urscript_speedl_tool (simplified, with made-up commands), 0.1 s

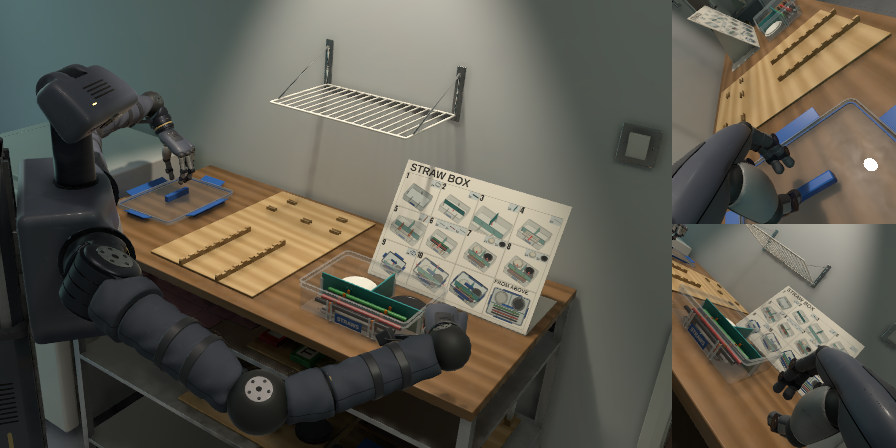R 226 790 1176, 6 87 50, 11 -50 86, 20, tips 15 29 125, 24 65 125, 6 64 125, -10 40 66, -22 39 59. L -410 830 2012, 1 100 -1, -85 1 52, 25, tips 15 -27 124, 24 -67 126, 6 -67 125, -10 -40 66, -21 -39 60. Base. Camera 1705, 3 43 90, 100 -6 0

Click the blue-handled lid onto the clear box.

right: speedl(in_tool([0.000, 0.000, 0.000, 0.00, 0.00, 0.00]), a=5)
right: rq_move(201)
right: set_thumb([0.000, 0.000, 0.000])
right: set_index([0.000, 0.000, 0.000])
right: set_middle([0.000, 0.000, 0.000])
right: set_ring([0.000, 0.000, 0.000])
right: set_little([0.000, 0.000, 0.000])
left: speedl(in_tool([-0.005, 0.004, 0.064, 0.00, 0.00, 0.00]), a=5)
left: rq_move(187)
left: set_thumb([0.000, 0.000, 0.000])
left: set_index([0.000, 0.000, 0.000])
left: set_middle([0.000, 0.000, 0.000])
left: set_ring([0.000, 0.000, 0.000])
left: set_little([0.000, 0.000, 0.000])
set_base([0.000, 0.000, 0.00])
